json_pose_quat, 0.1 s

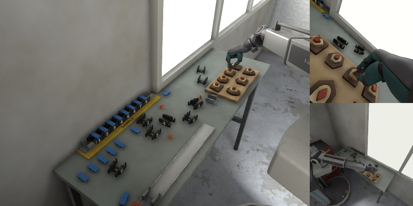R 691 -361 68, 1 5 -100, 91 42 3, 4, tips 14 38 122, 24 59 122, 6 54 123, -8 29 64, -17 31 57. Base. Camera -45 686 761, 64 -46 -62, -59 -81 0
{"arm": {"position": [0.691, -0.361, 0.068], "rotation": [0.008, -0.538, -0.842, -0.025], "gripper": 0.004, "thumb": [0.014, 0.038, 0.122], "index": [0.024, 0.059, 0.122], "middle": [0.006, 0.054, 0.123], "ring": [-0.008, 0.029, 0.064], "little": [-0.017, 0.031, 0.057]}, "base": [0.000, 0.000, 0.000]}

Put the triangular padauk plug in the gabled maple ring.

{"arm": {"position": [0.690, -0.361, 0.056], "rotation": [0.003, -0.542, -0.840, -0.033], "gripper": 0.000, "thumb": [0.014, 0.043, 0.121], "index": [0.023, 0.057, 0.122], "middle": [0.006, 0.053, 0.123], "ring": [-0.008, 0.029, 0.063], "little": [-0.016, 0.031, 0.059]}}
